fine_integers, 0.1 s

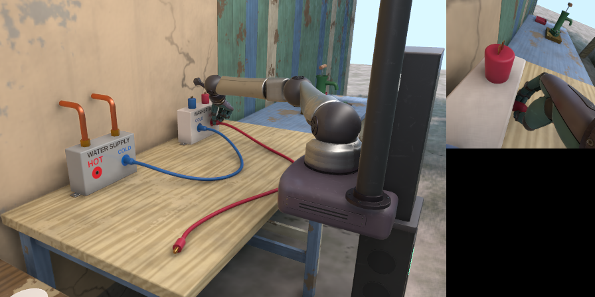R 687 -439 67, 33 -6 -94, -8 -100 4, 15, tips 11 32 124, 21 61 125, 7 63 125, -10 43 56, -22 42 51. Base. Camera -170 921 521, 49 -81 -34, -86 -52 0
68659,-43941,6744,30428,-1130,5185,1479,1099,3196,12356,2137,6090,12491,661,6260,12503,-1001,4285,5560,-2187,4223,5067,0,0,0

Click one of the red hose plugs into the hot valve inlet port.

69815,-43505,6892,30444,-970,5328,0,1899,6796,10656,2041,4285,11790,552,4482,11671,-1005,4280,5568,-2147,4224,5057,17,4,4
